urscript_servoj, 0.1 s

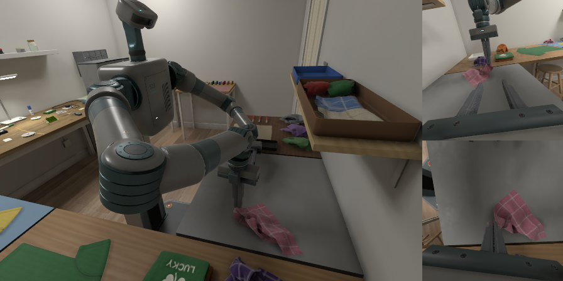R joints 85 49 -102 120 -101 78 -7, 508 -238 842, 0 0 -100, 98 -19 0, 1. L joints 44 43 -75 105 -52 30 -81, 498 -14 838, -1 -97 -26, -100 1 -1, 55. Torso joints 693. Camera 591 -769 1377, -27 85 -46, 96 28 -5
servoj([1.4855, 0.8573, -1.7721, 2.0962, -1.7620, 1.3653, -0.1201]) # right
rq_move(253) # right
servoj([0.7710, 0.7515, -1.3040, 1.8341, -0.8996, 0.5288, -1.4155]) # left
rq_move(145) # left
set_torso([0.693])

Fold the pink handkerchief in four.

servoj([1.4872, 0.8607, -1.7724, 2.0978, -1.7510, 1.3707, -0.1311]) # right
rq_move(251) # right
servoj([0.7710, 0.7512, -1.3039, 1.8331, -0.8991, 0.5293, -1.4157]) # left
